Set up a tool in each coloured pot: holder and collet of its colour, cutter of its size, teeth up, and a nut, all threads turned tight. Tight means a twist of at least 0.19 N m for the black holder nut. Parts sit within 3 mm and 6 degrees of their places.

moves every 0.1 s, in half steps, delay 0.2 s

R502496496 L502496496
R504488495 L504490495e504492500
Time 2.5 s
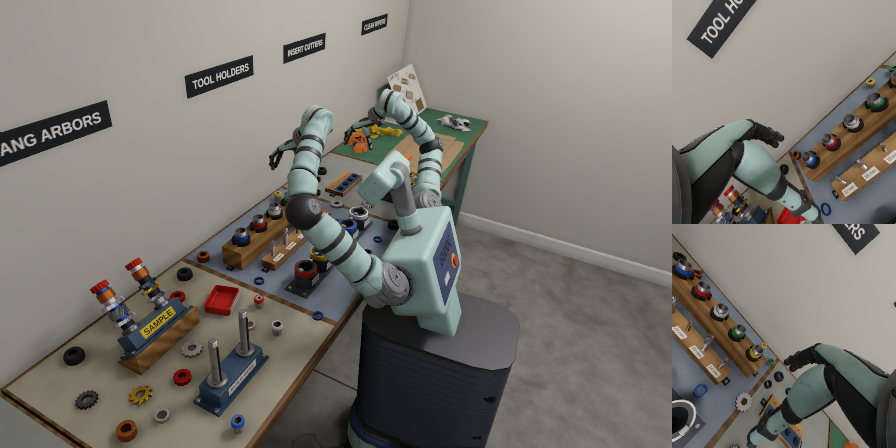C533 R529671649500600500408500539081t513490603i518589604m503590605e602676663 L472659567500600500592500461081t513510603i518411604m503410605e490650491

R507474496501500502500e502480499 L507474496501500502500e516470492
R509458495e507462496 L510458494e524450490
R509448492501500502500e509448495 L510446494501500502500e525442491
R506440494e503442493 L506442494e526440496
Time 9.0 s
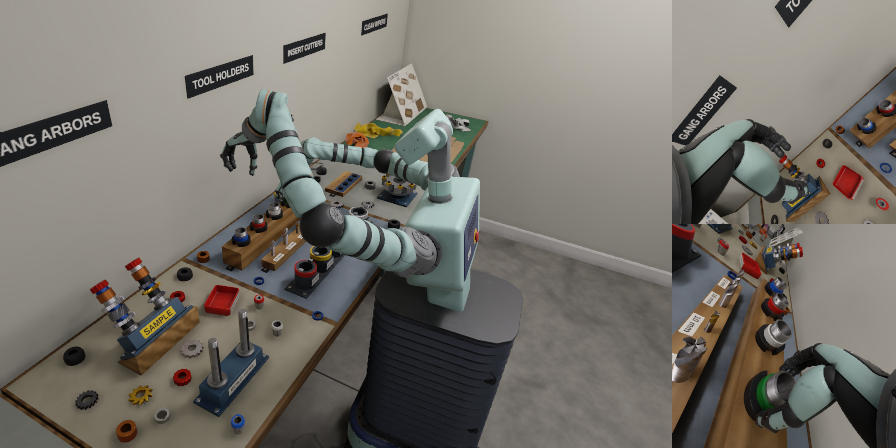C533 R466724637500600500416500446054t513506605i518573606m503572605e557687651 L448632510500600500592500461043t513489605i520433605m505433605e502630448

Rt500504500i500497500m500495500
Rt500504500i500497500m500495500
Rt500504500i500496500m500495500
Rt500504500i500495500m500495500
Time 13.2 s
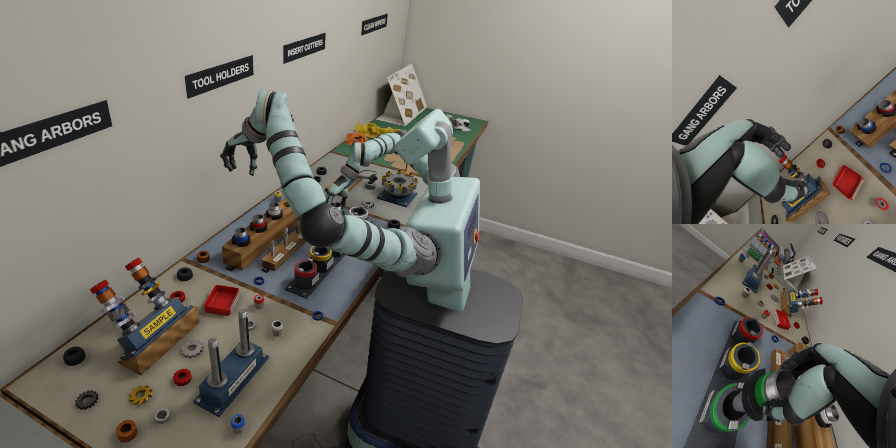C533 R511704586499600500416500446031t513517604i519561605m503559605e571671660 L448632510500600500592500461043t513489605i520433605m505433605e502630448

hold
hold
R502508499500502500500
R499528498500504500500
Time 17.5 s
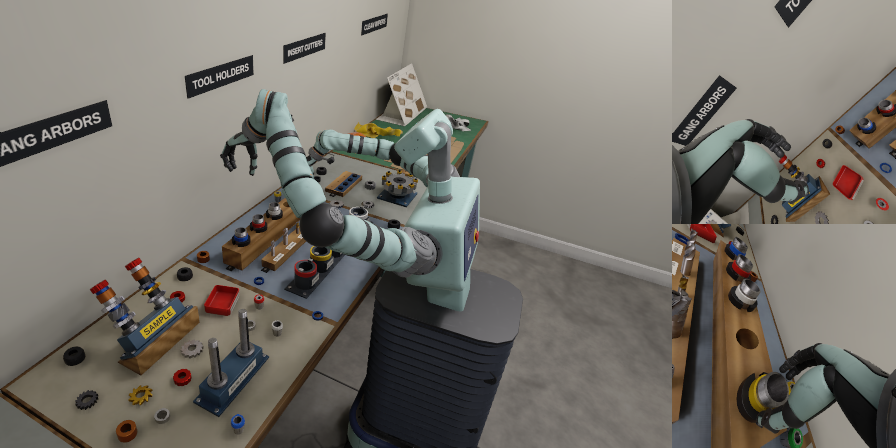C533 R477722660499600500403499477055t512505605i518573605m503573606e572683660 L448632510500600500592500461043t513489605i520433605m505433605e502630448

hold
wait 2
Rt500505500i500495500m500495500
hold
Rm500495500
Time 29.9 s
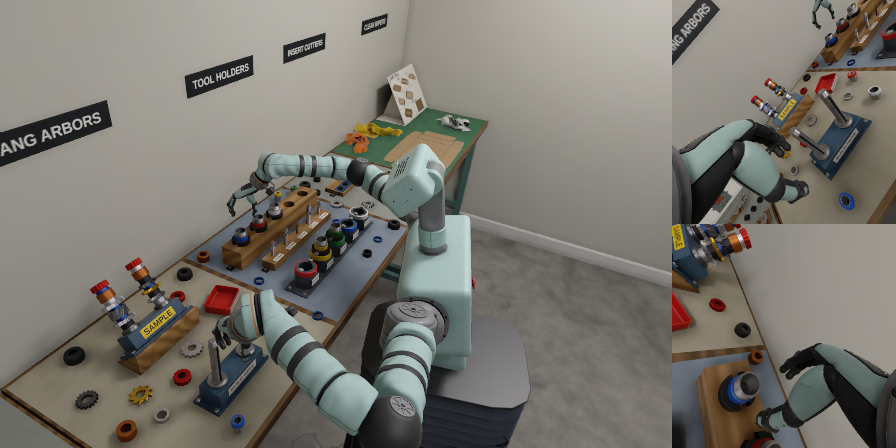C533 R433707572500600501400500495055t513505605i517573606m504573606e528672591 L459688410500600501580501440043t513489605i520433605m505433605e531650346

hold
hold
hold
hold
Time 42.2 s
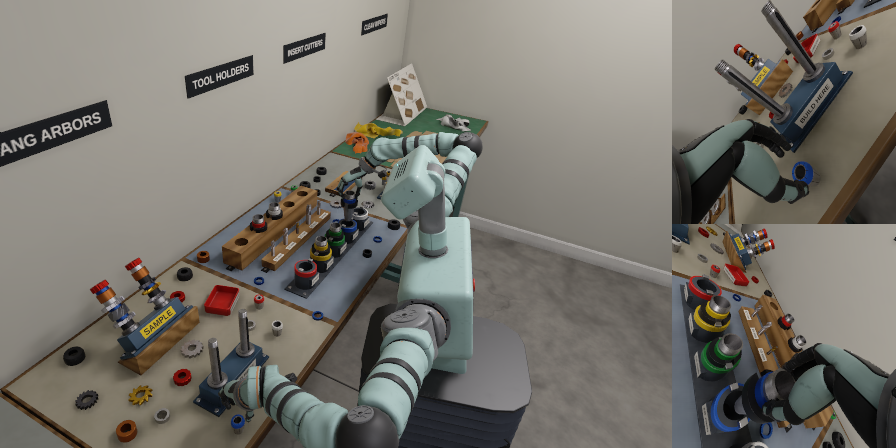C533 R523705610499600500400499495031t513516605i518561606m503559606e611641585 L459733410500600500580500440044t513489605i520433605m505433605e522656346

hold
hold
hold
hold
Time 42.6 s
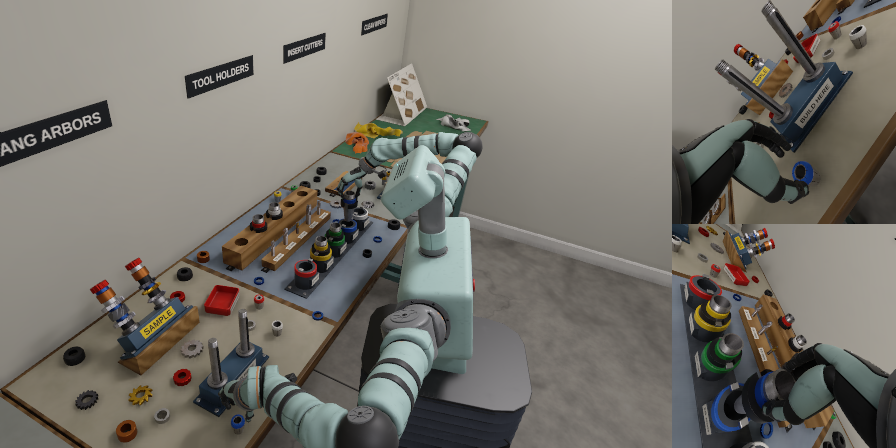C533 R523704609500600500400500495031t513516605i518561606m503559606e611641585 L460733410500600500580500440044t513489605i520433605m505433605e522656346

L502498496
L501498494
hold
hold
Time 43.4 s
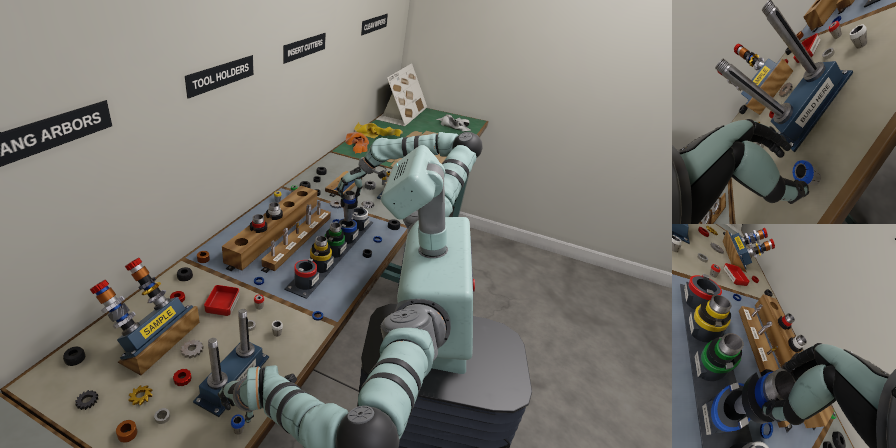C533 R523704609500600500400500495031t513516605i518561606m503559606e611641585 L459733409500600500580500440044t513489605i520433605m505433605e522656346

R503544493500504500500
R501554494
R502550496
R503538498
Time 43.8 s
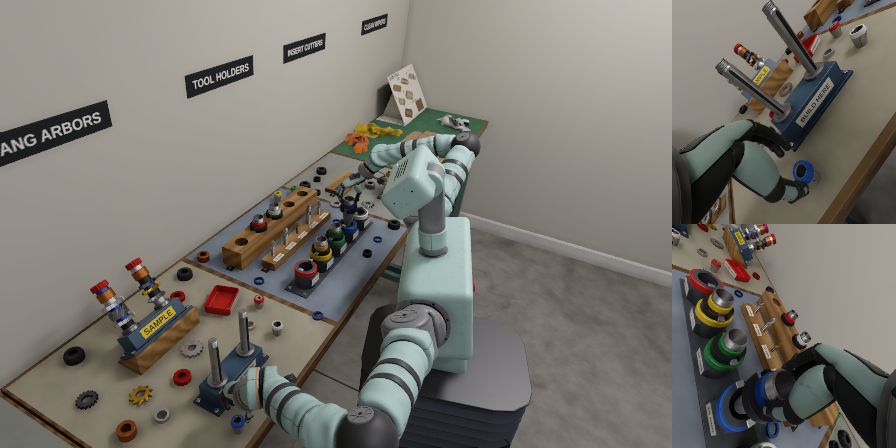C533 R522713609500600500400500496031t513516605i518561606m503559606e608642588 L459733409500600500580500440044t513489605i520433605m505433605e522656346

R502526496
R502516496
R502506496
hold
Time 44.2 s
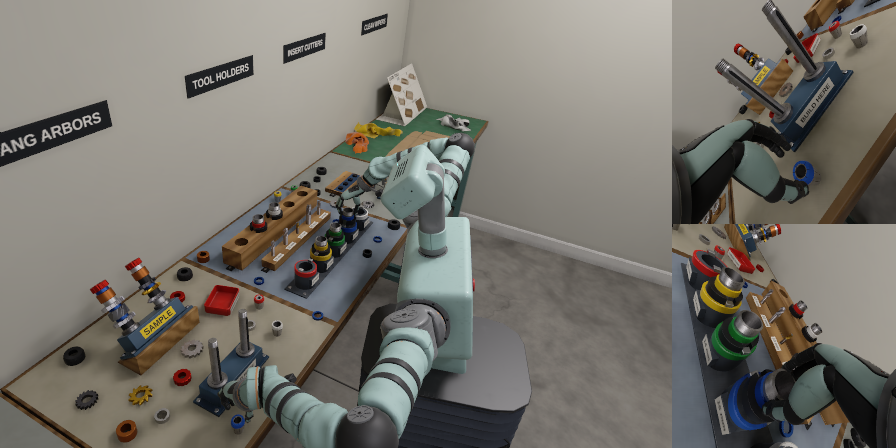C533 R522723609500600500400500496031t513516605i518561606m503559606e606644590 L459733409500600500580500440044t513489605i520433605m505433605e522656346

hold
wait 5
R502492496t502531489m502489496
hold
hold
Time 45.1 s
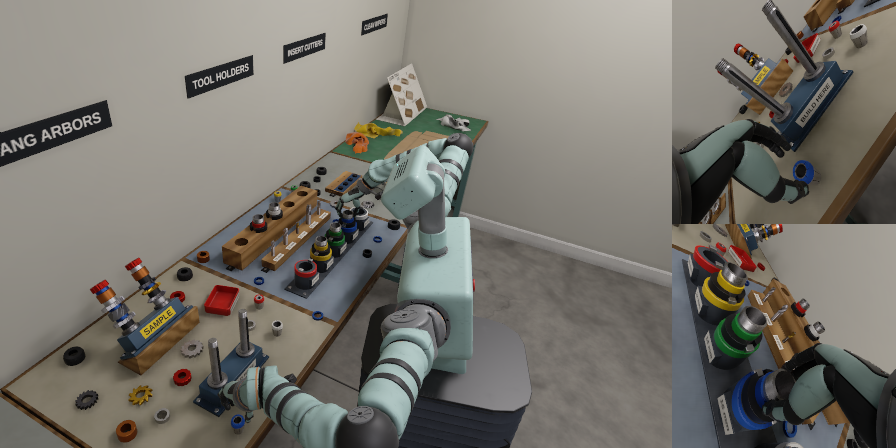C533 R522724609500600500400500496031t512516605i518561606m503559606e605644590 L459733409500600500580500440044t513489605i520433605m505433605e522656346

hold
Rt501516496i499489497m500494498
R502486496t499500500i499500500m499500500
R502470496t500499500i500501500m500501500
R501452497t500499500i500502500m500502500
R492444495500496500500t500499500i501502500m501502500
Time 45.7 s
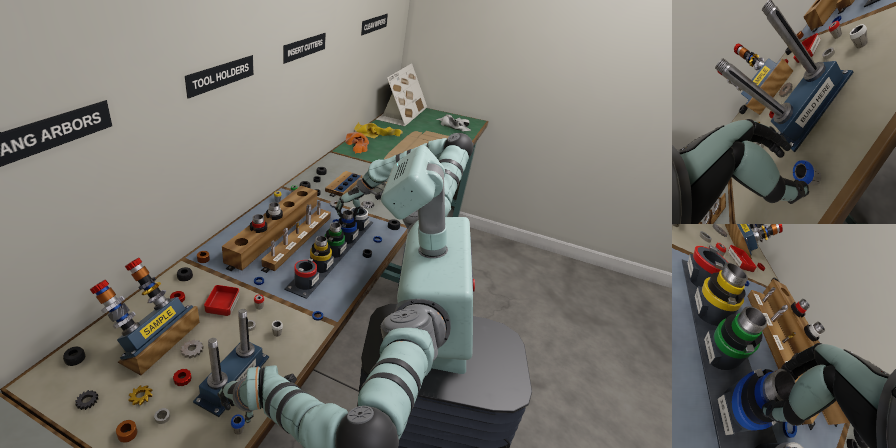C533 R522723609499600500400499497034t512514605i517562606m503560606e606643589 L459733409500600500580500440044t513489605i520433605m505433605e522656346

R475442494500490500500t500498500i500503500m500502500
R443456488500486500500t501494500i500507500m500508500
R415474484500484500500t501491500i500511500m500512500
R401488481500482500500i500508500m500510499
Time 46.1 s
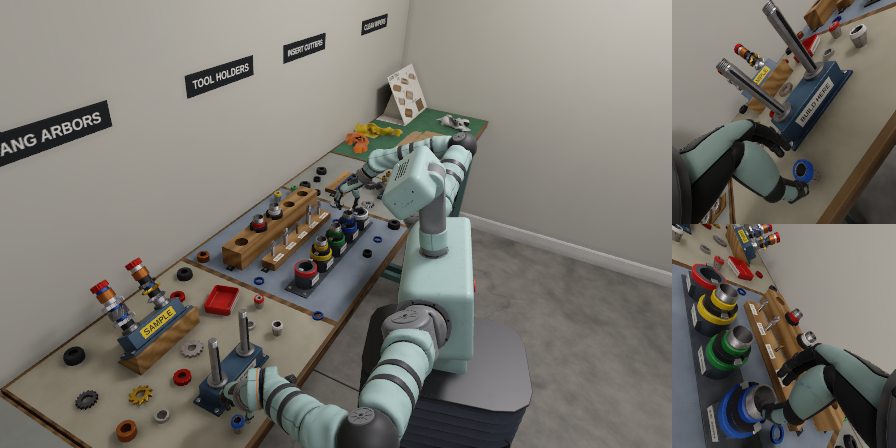C533 R518711607500600500400500492038t512513605i518565606m504562606e604643590 L459733409500600500580500440044t513489605i520433605m505433605e522656346

R399494480500482500500t500496500i500504500
R398494479501482502500
R398494479501480502500
R398494479499480503500
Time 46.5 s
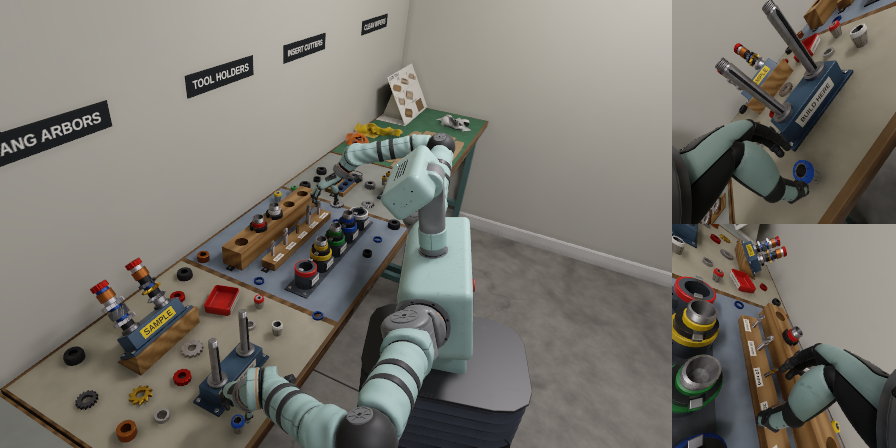C533 R496710603501600500402501478056t513505605i518573606m504573605e586650600 L459733409500600500580500440044t513489605i520433605m505433605e522656346

R398496479501482502500
R396496480501482502500e390536500
R396496480501480502500
R396496477501480502500
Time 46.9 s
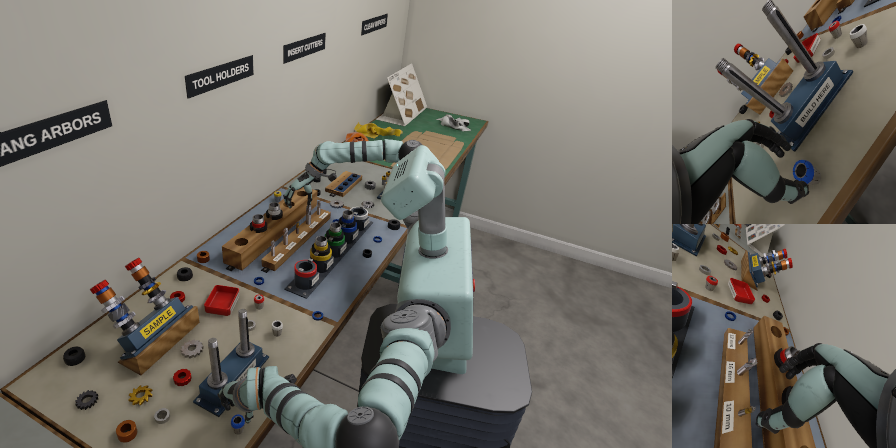C533 R473709599501600499407501464056t512505605i518574606m504573605e563660603 L459733409500600500580500440044t513489605i520433605m505433605e522656346

R398500479502482503500
R414514483502484503500
R436530488501486502500
R465546493503492501500
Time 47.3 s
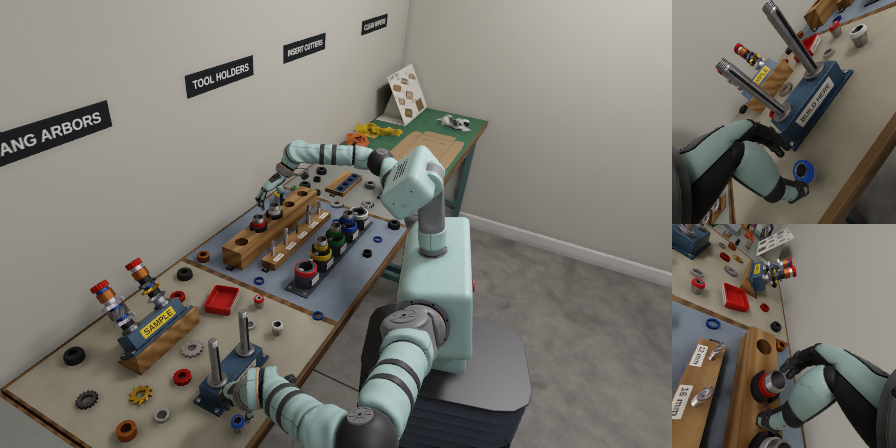C533 R450710594501600499413500451056t512505605i518574606m504573605e539667596 L459733409500600500580500440044t513489605i520433605m505433605e522656346

R492556498504496502500
R503550501
R504536502
R503518501
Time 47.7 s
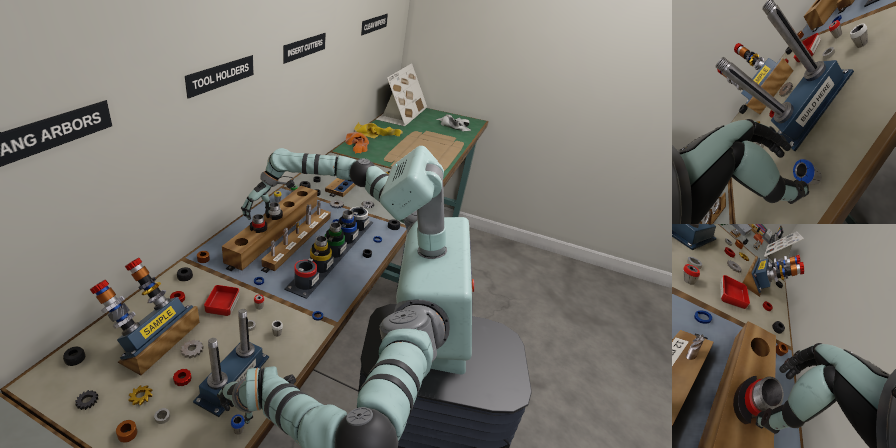C533 R443719593501600500416500446056t512505605i518574606m504573605e533673593 L459733409500600500580500440044t513489605i520433605m505433605e522656346

R502504499500500500500
hold
hold
hold
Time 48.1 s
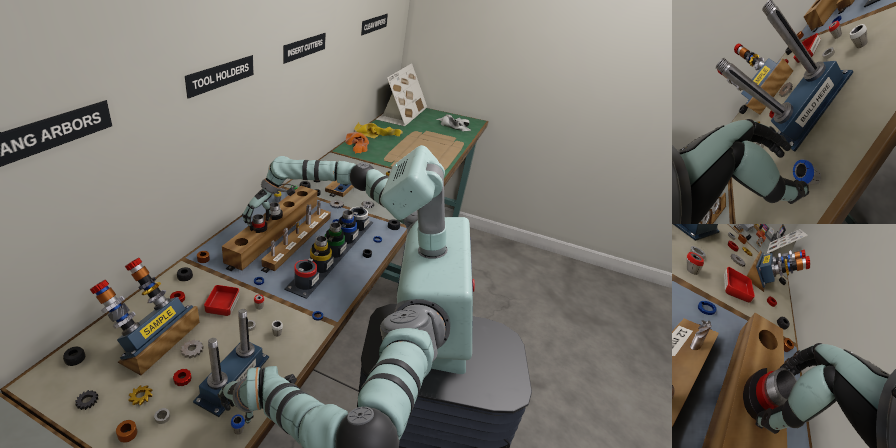C533 R443725593500600500416500446056t512505605i518574606m504573605e532675593 L459733409500600500580500440044t513489605i520433605m505433605e522656346

Rt500504500i500497500m500495500
hold
R501498497t500504500i500497500m500495500
Rt500504500i500496500m500495500
Rt500504500m500495500
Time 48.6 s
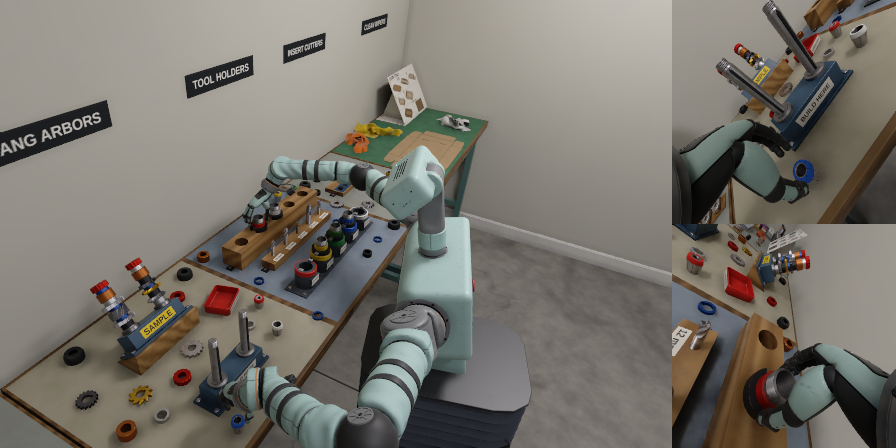C533 R443725593500600500416500446051t512507605i518572606m504570605e532675593 L459733409500600500580500440044t513489605i520433605m505433605e522656346

Rt500504500i500496500m500495500
Rt500504500i500495500m500495500
Rt500504500i500495500m500495500
Rt500504500i500494500m500495500
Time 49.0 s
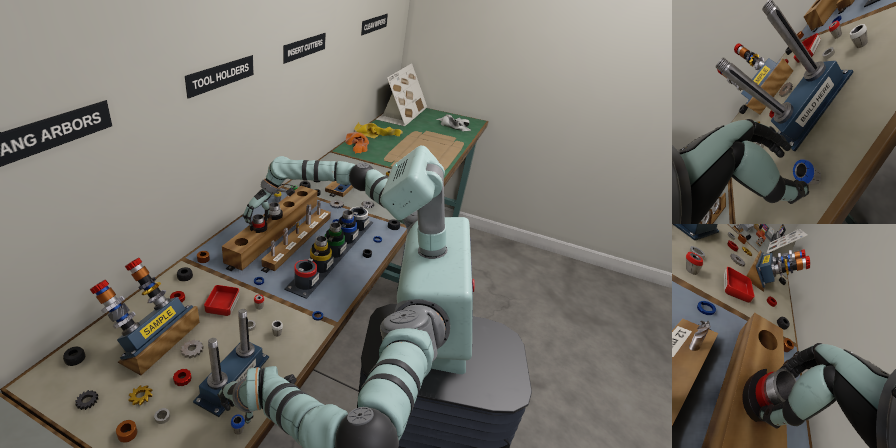C533 R443725593500600500416500446041t513512605i518567606m504564605e532676593 L459733409500600500580500440044t513489605i520433605m505433605e522656346

Rt500504500i500493500m500495500
Rt500501500i500498500m500499500
Rt501512498i500492498m500496499
R504496500t502524494i500485496m500493497
Rt503532489i499480493m500489496
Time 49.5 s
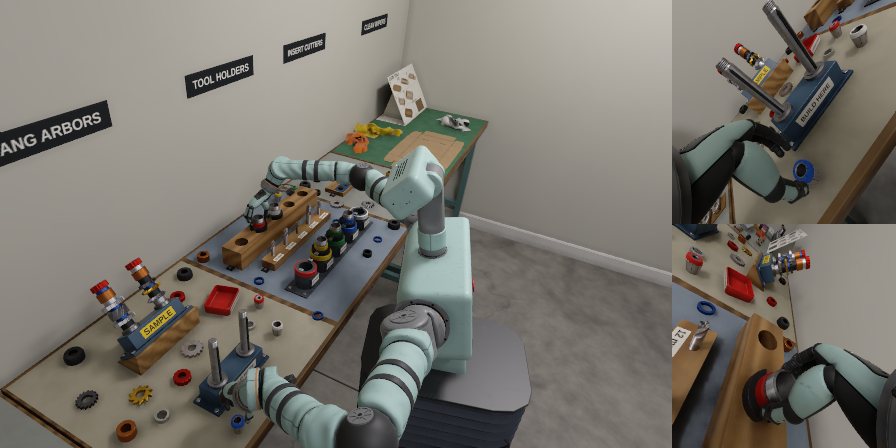C533 R443725593500600500416500446034t513514605i518562606m504560606e532676593 L459733409500600500580500440044t513489605i520433605m505433605e522656346

hold
Rt502525493i499483495m500490497
Rt502522494i500484496m500491497
hold
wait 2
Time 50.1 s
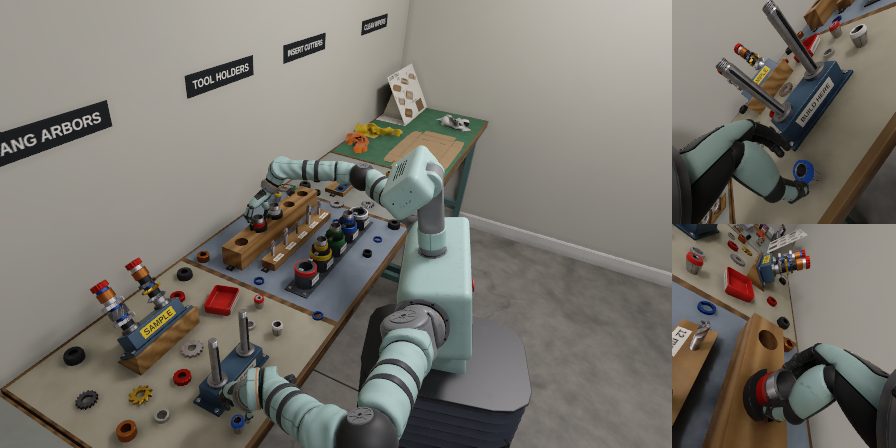C533 R443725593500600500416500446033t513515605i518562606m503560605e532675593 L459733409500600500580500440044t513489605i520433605m505433605e522656346

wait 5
Rt500512498i500491499m501496499
Rt500499500i500499500m500499500
Ri500501500m500501500
Rt500499500i500502500m500502500
Rt500499500i500502500m500502500
Rt500498500i500503500m500503500
Rt500492500i500508500m500509500
Rm500509500
Rt500495500
Rm501503500
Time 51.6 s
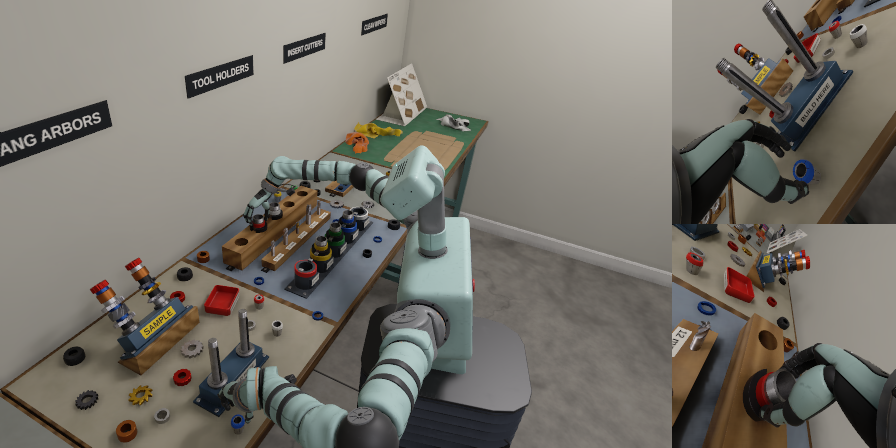C533 R443725593500600500416500446048t513508605i518570606m503568606e532675593 L459733409500600500580500440044t513489605i520433605m505433605e522656346

hold
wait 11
Rt500505500i500496500m500495500
R503498501
Rm500495500
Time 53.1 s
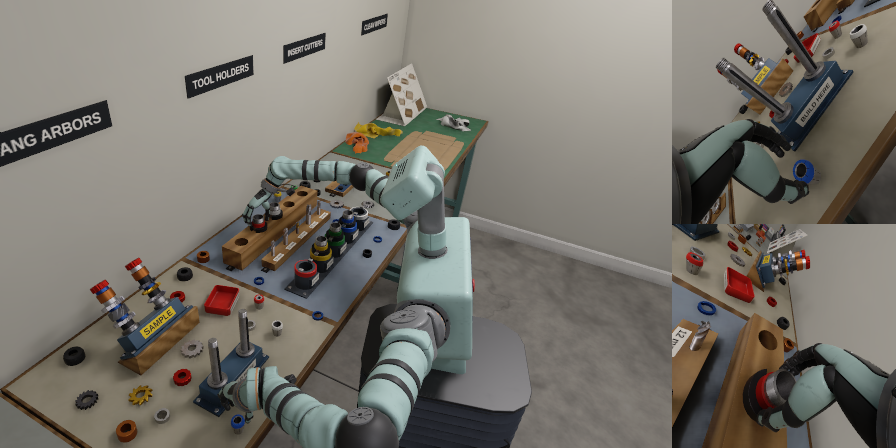C533 R443725593500600500416500446051t513507605i518571606m504571606e532675593 L459733409500600500580500440044t513489605i520433605m505433605e522656346

Rt500504500i500496500m500494500
Rt500504500i500495500m500494500
Rt500504500i500495500m500494500
Rt500504500i500494500m500494500
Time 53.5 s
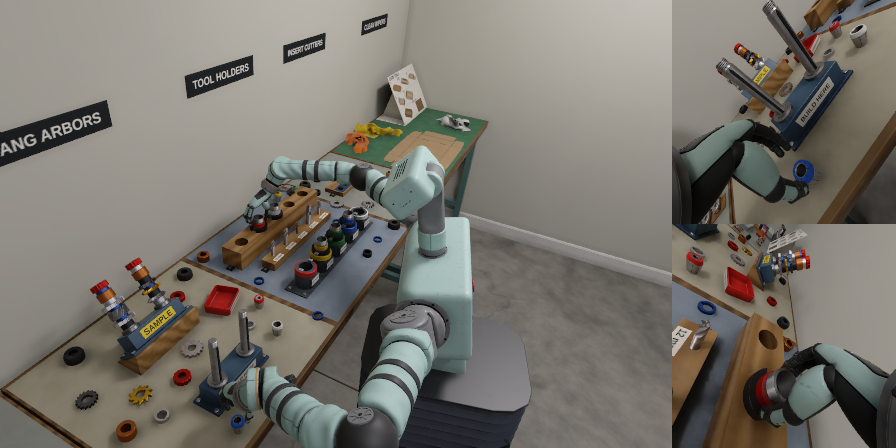C533 R443725593500600500416500446039t513513605i518566606m504563606e532676593 L459733409500600500580500440044t513489605i520433605m505433605e522656346

Rt500504500i500494500m500499500
Rt500505499i500496499m500497499
Rt501517496i499489497m500494497
Rt502527492i499482495m500490496
Rt502522494i499486496m500492497
hold
Rt502520495
Ri500485497
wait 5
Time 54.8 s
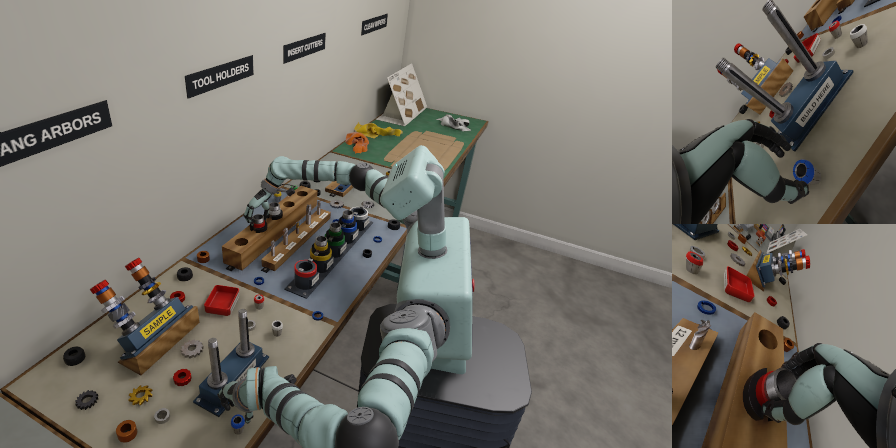C533 R443725593500600500416500446036t513514604i518564606m503561605e532676593 L459733409500600500580500440044t513489605i520433605m505433605e522656346

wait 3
Rt500511498i499492498m500496499
Rt500499500i500499500m500499500
Ri500501500m500501500
Rt500499500i500502500m500502500
Rt500499500i500502500m500502500
Rt500498500i500503500m500503500
Rt500492500i500507500m500509500
hold
hold
Rt500498500
hold
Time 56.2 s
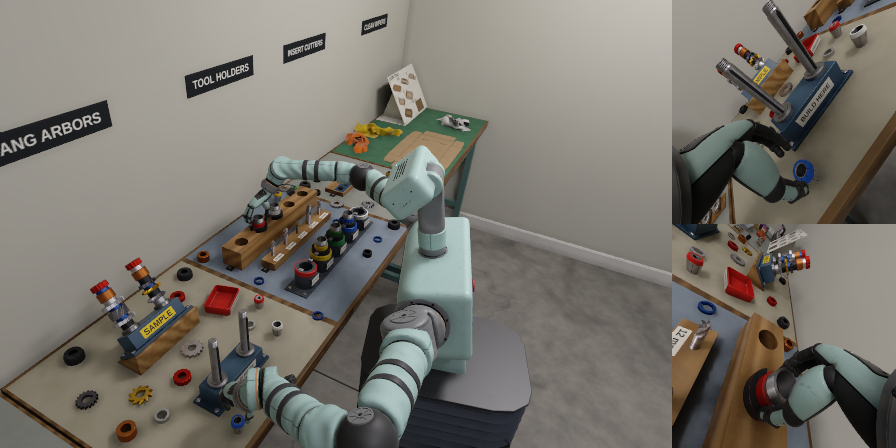C533 R443725593500600500416500446050t513508605i518571606m503570605e532676593 L459733409500600500580500440044t513489605i520433605m505433605e522656346

Ri499500500m501501500
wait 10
Rt500505500i500496500m500495500
hold
Rt500505500i500496500m500495500
Rt500504500i500495500m500495500
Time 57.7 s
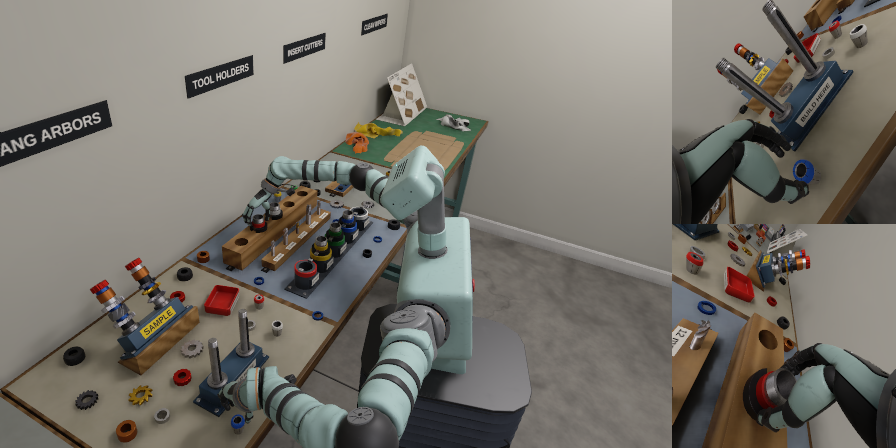C533 R443725593500600500416500446048t513509605i517570606m504569605e532676593 L459733409500600500580500440044t513489605i520433605m505433605e522656346

Rt500504500i500495500m500495500
Rt500504500i500495500m500495500
Rt500504500i500494500m500495500
Rt500504500i500499500m500495500
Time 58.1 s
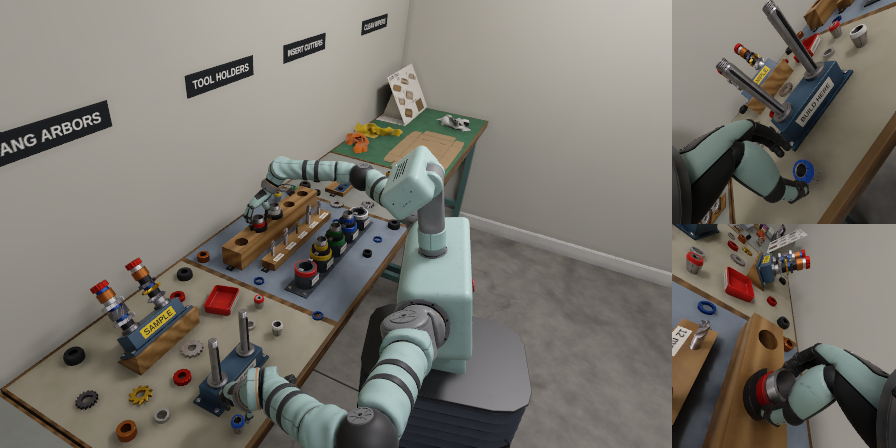C533 R443725593500600500416500446039t513513605i517565606m504564605e532676593 L459733409500600500580500440044t513489605i520433605m505433605e522656346

Rt500504499i500496499m500498499
Rt501517496i500489497m500495498
Rt502527492i500481495m500492497
Rt503530490i500479494m500490497
Rt503530490i499478494m500489497
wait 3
R502488499
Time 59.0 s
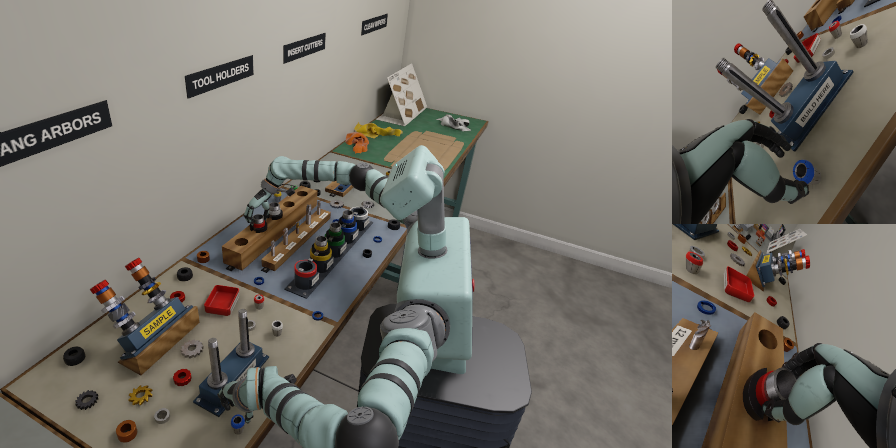C533 R443725593500600500416500446031t513517604i517562605m503560605e532676593 L459733409500600500580500440044t513489605i520433605m505433605e522656346

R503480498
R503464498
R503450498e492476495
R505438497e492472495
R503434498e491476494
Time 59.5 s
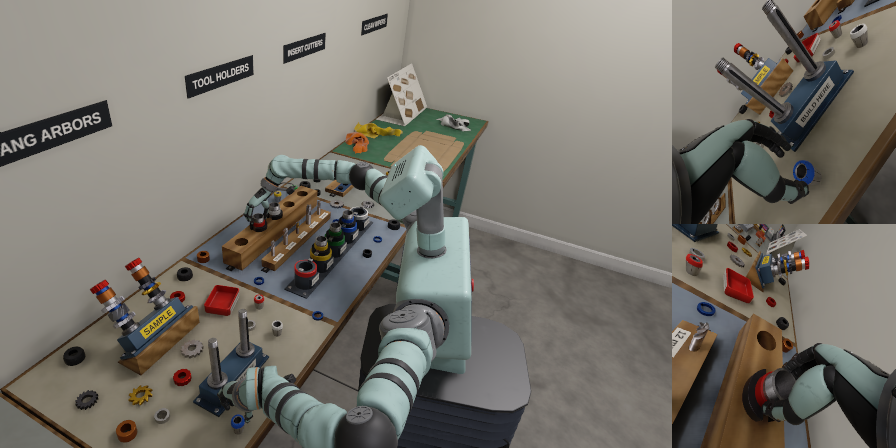C533 R443721593500600500416500445031t513517604i517562606m503559605e533673593 L459733409500600500580500440044t513489605i520433605m505433605e523656346

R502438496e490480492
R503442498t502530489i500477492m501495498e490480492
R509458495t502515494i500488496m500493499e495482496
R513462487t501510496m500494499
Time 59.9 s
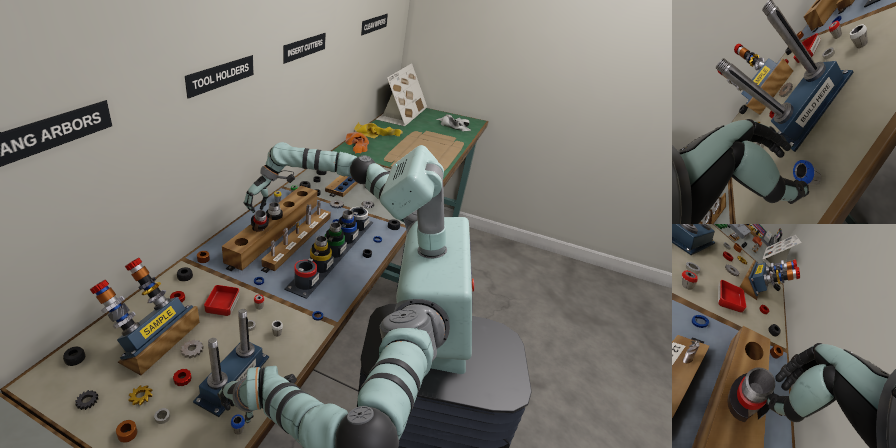C533 R443709593500600500416500446000t515538598i517546602m504551602e533667593 L459733409500600500580500440044t513489605i520433605m505433605e522656346

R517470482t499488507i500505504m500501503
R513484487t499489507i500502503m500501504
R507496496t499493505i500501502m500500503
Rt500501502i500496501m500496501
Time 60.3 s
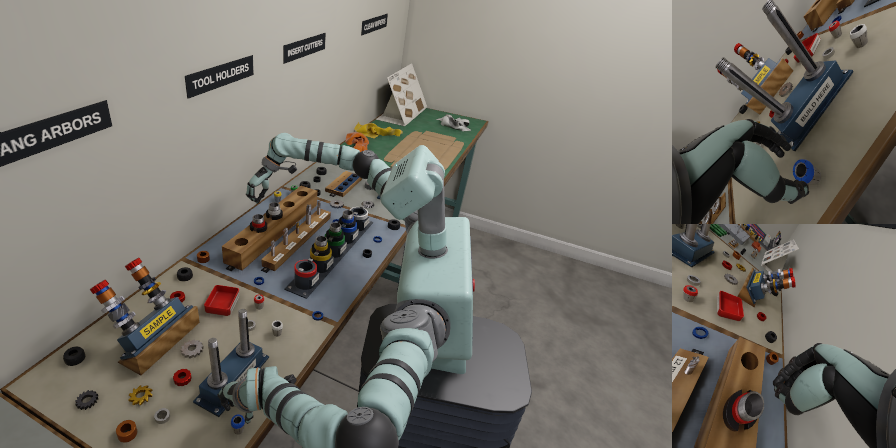C533 R445702591500600500416500446000t513537601i517548604m504548604e536664594 L459733409500600500580500440044t513489605i520433605m505433605e522656346

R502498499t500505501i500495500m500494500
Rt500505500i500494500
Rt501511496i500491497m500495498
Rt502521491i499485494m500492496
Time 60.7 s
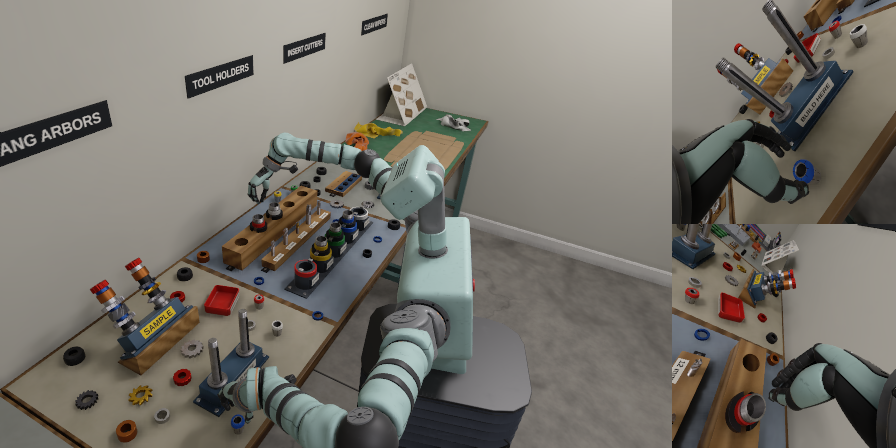C533 R445702590500600500416500446000t513534605i518545606m504544606e536664594 L459733409500600500580500440044t513489605i520433605m505433605e522656346

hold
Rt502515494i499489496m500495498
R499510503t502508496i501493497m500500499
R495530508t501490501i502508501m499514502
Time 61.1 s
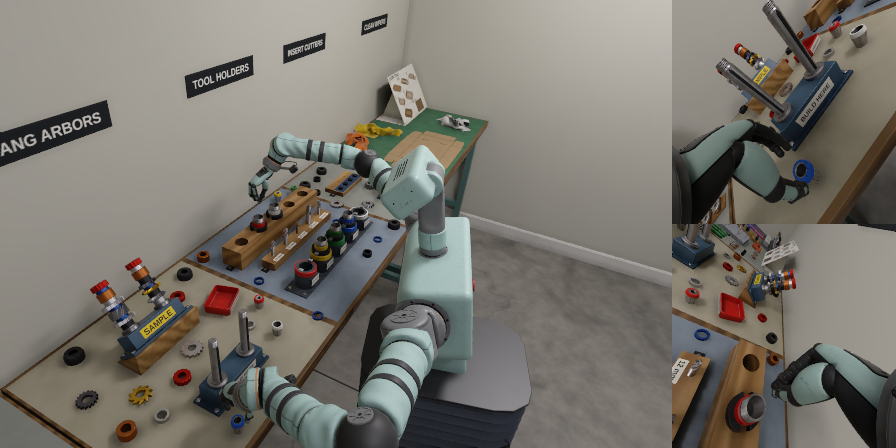C533 R445702590500600500416500446000t511538604i515544606m503541605e536664594 L459733409500600500580500440044t513489605i520433605m505433605e522656346

R493552511t501472501i502525502m500528502
R492566514t501468500i501530501m500526501
R495566510m501517499
R499554506t500487499i500517498m501510499
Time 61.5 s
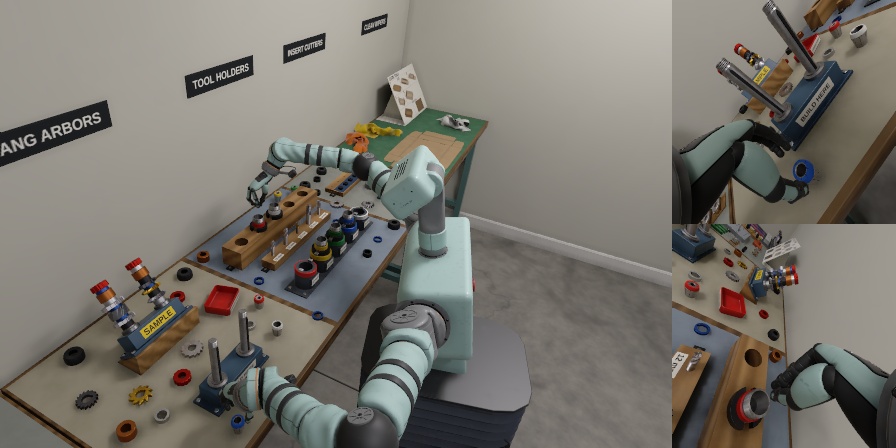C533 R444709592500600500416500445008t512530605i517548607m502552606e534667594 L459733409500600500580500440044t513489605i520433605m505433605e522656346

R503540501i500507498
R504530500
R502518499i500499499
R502506499t501501500
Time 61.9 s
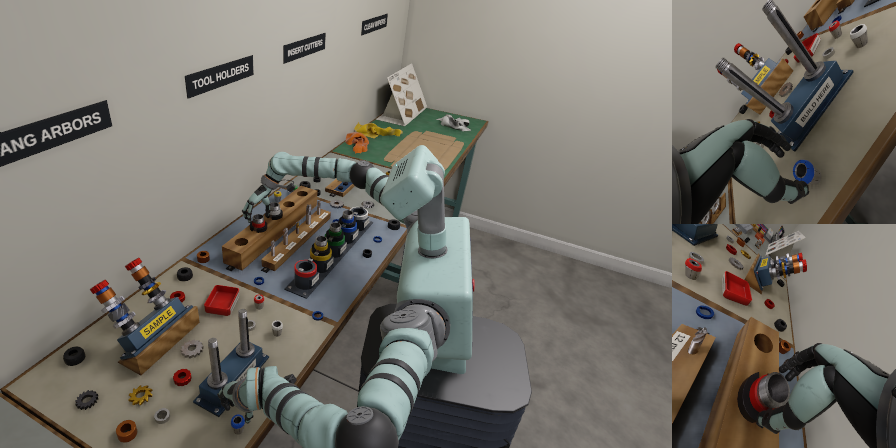C533 R443723594500600500416500446056t512505604i518574606m503572606e533675593 L459733409500600500580500440044t513489605i520433605m505433605e522656346

hold
hold
hold
Rt500504500i500498499m500496499
Rt500506500i500497499m500495499
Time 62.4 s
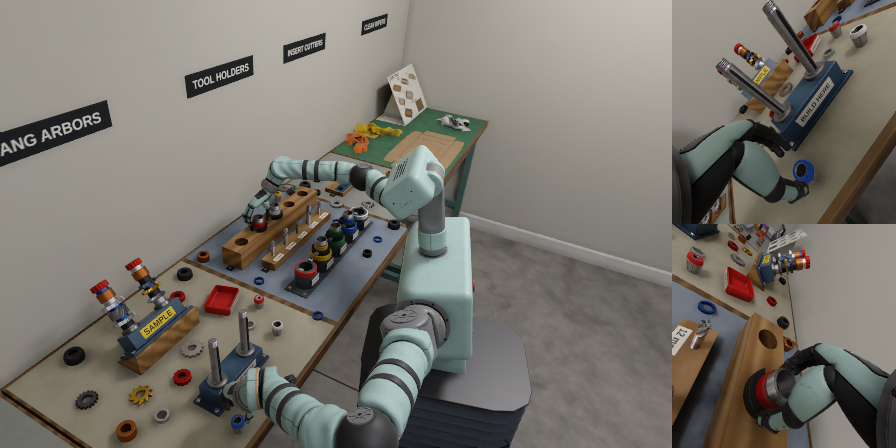C533 R443725594500600500416500446055t513506604i518573606m503573606e532676593 L459733409500600500580500440044t513489605i520433605m505433605e522656346

Ri500496500m500495500
Rt500505500i500494500m500495500
Rt500504500i500494500m500495500
Rt500504500i500495500m500495500
Rt500504500i500495500m500495500
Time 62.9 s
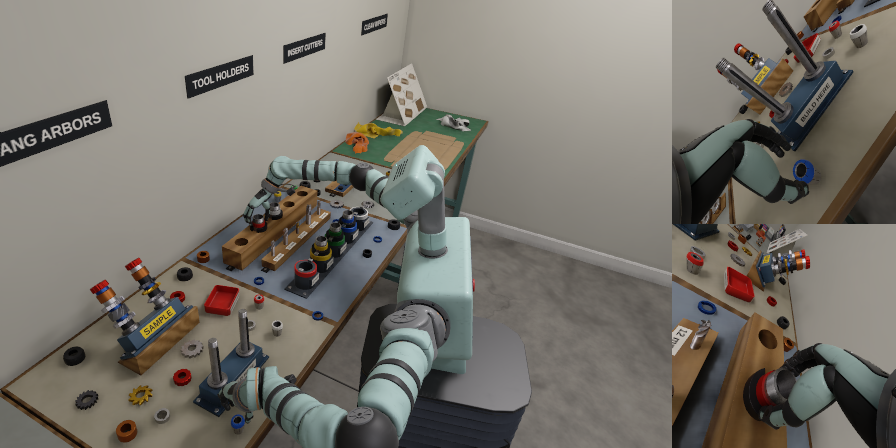C533 R443725594500600500416500446045t513511604i518569605m503567605e532676593 L459733409500600500580500440044t513489605i520433605m505433605e522656346

Rt500504500i500495500m500495500
Rt500504500i500501500m500498500
Rt500501500i500499500
Rt501513498i499492499m500496499
